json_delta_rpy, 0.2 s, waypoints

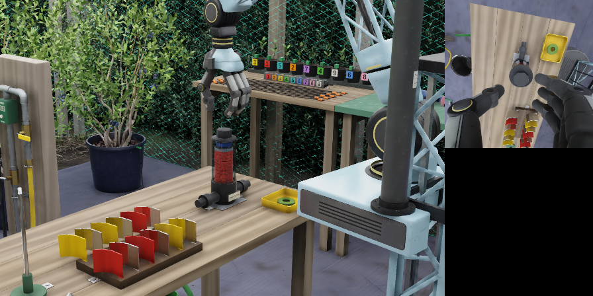R 670 20 305, 0 0 -100, -97 -25 0, 67, tips 0 -41 176, 30 39 177, 0 49 178, -30 40 177. Camera -770 1302 745, 72 -64 -28, -66 -75 0

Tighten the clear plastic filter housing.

{"arm": {"position": {"x": 0.1, "y": 0.0, "z": 32.9}, "rotation": {"roll": 0.0, "pitch": 0.2, "yaw": 0.1}, "grip": 0.57, "thumb": {"thumb_x": 0.0, "thumb_y": -13.0, "thumb_z": 0.0}, "index": {"index_x": 0.0, "index_y": 12.0, "index_z": 1.0}, "middle": {"middle_x": 0.0, "middle_y": 10.0, "middle_z": 0.0}, "ring": {"ring_x": 0.0, "ring_y": 11.0, "ring_z": 1.0}}}
